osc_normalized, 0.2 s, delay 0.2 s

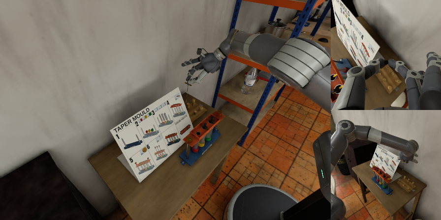R 735 -212 294, 61 29 -74, 47 -88 5, 8, tips 0 -16 176, 30 112 167, 0 15 178, -30 107 170. Base. Camera 529 552 822, 30 -65 -69, -91 -41 -1

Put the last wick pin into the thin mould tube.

[-0.150, 0.196, 0.119, 0.000, 0.000, 0.000, 1.00, 0.000, 0.000, 0.000, 0.000, 0.000, 0.000, 0.000, 0.000, 0.000, 0.000, 0.000, 0.000, 0.000, 0.000, 0.000]
